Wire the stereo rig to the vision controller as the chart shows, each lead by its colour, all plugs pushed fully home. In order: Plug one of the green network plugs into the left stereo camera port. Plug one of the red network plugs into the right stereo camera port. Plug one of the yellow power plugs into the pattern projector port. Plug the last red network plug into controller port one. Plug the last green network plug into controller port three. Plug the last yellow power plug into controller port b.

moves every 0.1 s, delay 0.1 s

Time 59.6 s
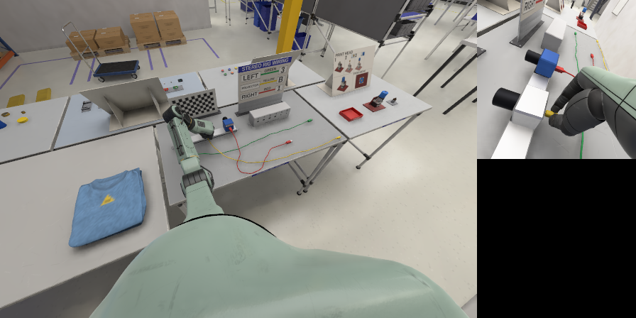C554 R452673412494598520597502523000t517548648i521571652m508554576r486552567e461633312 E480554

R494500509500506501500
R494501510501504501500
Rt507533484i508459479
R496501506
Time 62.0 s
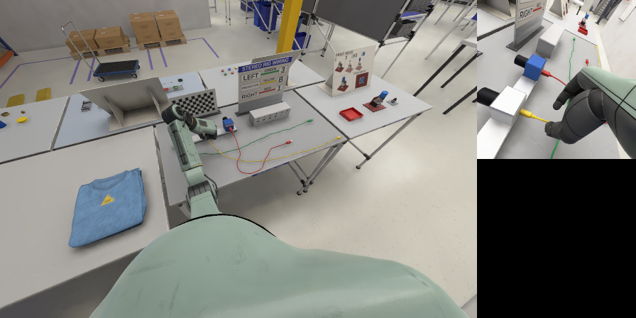C554 R457663400492598519594502534014t519533649i521581650m508552589r487548580e465642304 E480554

R506490486500484499500
R506491486499484499500
R506491486499484499500
R506491486500483500500
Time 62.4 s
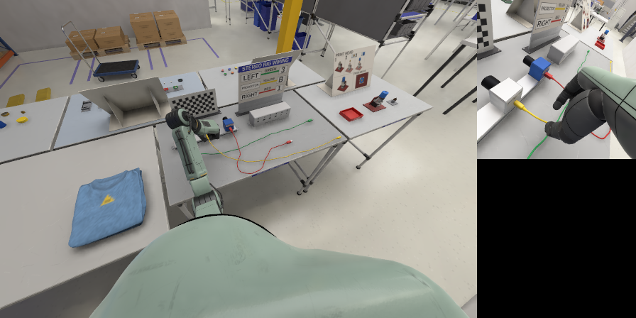C554 R459658393489598516583501556014t519533649i521581650m508552590r487548580e470649298 E480554

R506490486500483500500
R506490485500484499500
R506491485500486500500
R506492486500489500500
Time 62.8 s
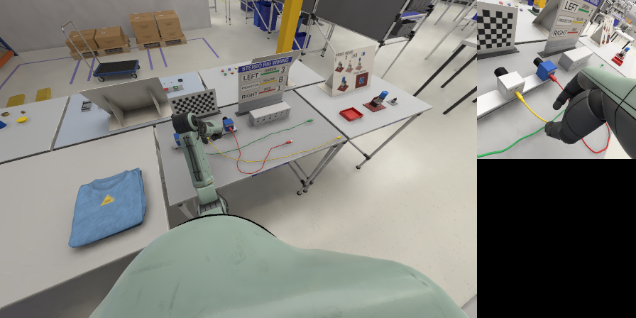C554 R462654387486598513566500575014t519533649i521581650m508552590r487548580e475653292 E480554

R505493488499492500500
R504494491499495500500
R502497495500497500500
hold
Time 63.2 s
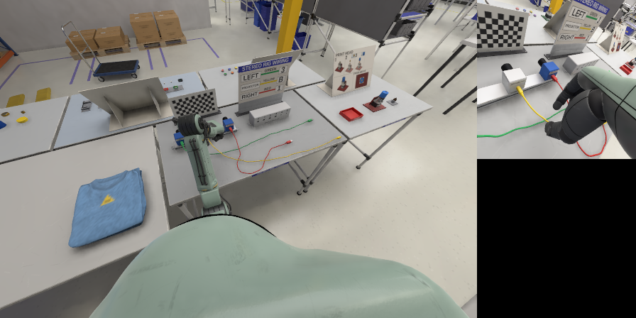C554 R464651382484598511558500582014t519533649i521581650m508552590r487548580e478656290 E480554

hold
hold
B500500498
B500500494
B500500487
